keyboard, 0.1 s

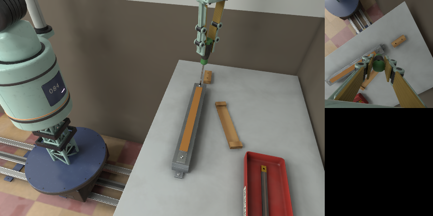R 152 381 727, -1 100 -1, 83 1 55, 32. Camera 600, 0 68 73, 100 1 0

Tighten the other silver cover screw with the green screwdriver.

> d1 e8 x32
